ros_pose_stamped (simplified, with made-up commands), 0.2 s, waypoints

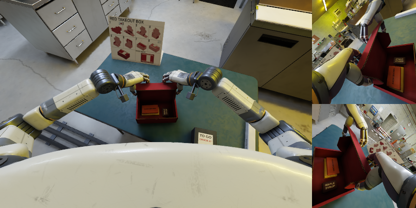R 491 -78 952, 15 21 -97, 57 78 25, 76, tips 15 0 124, 20 90 126, 4 91 125, -13 88 122, -27 90 109. L 485 75 953, 16 -20 -97, -62 74 -26, 73, tips 15 -1 124, 20 -88 125, 4 -90 125, -13 -85 121, -27 -87 109. Base. Head 0 62. Camera 114 0 1473, 47 0 -88, 0 -100 0
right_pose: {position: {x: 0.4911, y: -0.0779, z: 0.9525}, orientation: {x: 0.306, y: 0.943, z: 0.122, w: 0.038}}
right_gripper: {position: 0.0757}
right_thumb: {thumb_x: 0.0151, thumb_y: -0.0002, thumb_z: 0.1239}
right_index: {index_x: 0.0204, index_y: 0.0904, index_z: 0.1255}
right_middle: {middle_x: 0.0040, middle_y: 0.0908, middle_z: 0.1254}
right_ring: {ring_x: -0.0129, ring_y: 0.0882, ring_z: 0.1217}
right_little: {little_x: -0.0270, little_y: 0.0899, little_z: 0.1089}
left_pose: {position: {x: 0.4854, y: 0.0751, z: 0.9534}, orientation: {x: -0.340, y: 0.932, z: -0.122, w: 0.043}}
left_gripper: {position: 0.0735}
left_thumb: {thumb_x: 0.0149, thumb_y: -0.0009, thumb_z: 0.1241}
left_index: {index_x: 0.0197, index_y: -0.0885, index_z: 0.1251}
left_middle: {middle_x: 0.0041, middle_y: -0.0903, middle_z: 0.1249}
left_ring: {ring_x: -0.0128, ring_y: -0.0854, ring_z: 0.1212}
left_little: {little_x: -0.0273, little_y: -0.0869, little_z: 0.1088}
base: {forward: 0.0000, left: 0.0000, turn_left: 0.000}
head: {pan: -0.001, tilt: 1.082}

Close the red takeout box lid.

right_pose: {position: {x: 0.4912, y: -0.0771, z: 0.9526}, orientation: {x: 0.309, y: 0.942, z: 0.125, w: 0.039}}
right_gripper: {position: 0.0542}
right_thumb: {thumb_x: 0.0150, thumb_y: 0.0126, thumb_z: 0.1249}
right_index: {index_x: 0.0205, index_y: 0.0857, index_z: 0.1255}
right_middle: {middle_x: 0.0040, middle_y: 0.0879, middle_z: 0.1254}
right_ring: {ring_x: -0.0129, ring_y: 0.0856, ring_z: 0.1217}
right_little: {little_x: -0.0271, little_y: 0.0879, little_z: 0.1092}
left_pose: {position: {x: 0.4851, y: 0.0736, z: 0.9538}, orientation: {x: -0.339, y: 0.932, z: -0.122, w: 0.043}}
left_gripper: {position: 0.0696}
left_thumb: {thumb_x: 0.0139, thumb_y: -0.0039, thumb_z: 0.1241}
left_index: {index_x: 0.0207, index_y: -0.0878, index_z: 0.1251}
left_middle: {middle_x: 0.0040, middle_y: -0.0912, middle_z: 0.1257}
left_ring: {ring_x: -0.0129, ring_y: -0.0850, ring_z: 0.1212}
left_little: {little_x: -0.0275, little_y: -0.0869, little_z: 0.1087}
base: {forward: 0.0001, left: 0.0001, turn_left: 0.000}
